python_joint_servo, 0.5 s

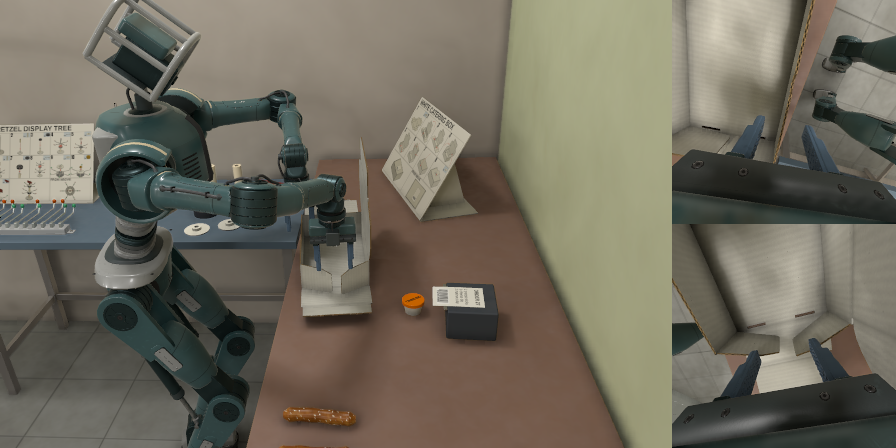R joints 96 36 -110 100 -89 73 -26, 461 -148 84, 1 0 -100, 100 -2 1, 67. L joints 87 27 -99 112 -96 81 -5, 375 55 90, 0 -1 -100, -100 2 0, 53. Torso joints 385. Base. Camera 439 -1431 872, 2 88 -47, 100 -5 -4
right.servo_j([1.668, 0.627, -1.916, 1.743, -1.547, 1.269, -0.452])
right.gripper.move(0.067)
left.servo_j([1.525, 0.468, -1.726, 1.959, -1.679, 1.414, -0.093])
left.gripper.move(0.053)
torso.move(0.385)
base.move(0.000, 0.000, 0.000)

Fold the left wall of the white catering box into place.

right.servo_j([1.646, 0.623, -1.933, 1.748, -1.567, 1.249, -0.440])
right.gripper.move(0.070)
left.servo_j([1.587, 0.697, -1.695, 2.003, -1.612, 1.451, -0.789])
left.gripper.move(0.055)
torso.move(0.384)
